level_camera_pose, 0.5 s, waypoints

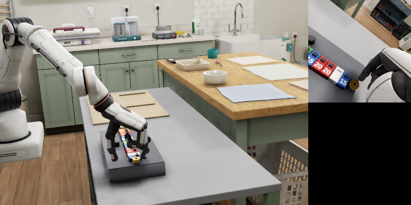R -107 514 1189, -6 100 -1, 98 6 21, 48, tips 22 19 176, 21 115 178, 9 62 105, -14 57 94, -30 55 85. Base. Camera 605, -1 27 96, 100 5 0
R473628547494600499598506521048t500500500i500500500m500500500r500500500l500500500 B500500500

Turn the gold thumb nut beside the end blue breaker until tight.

R473631547
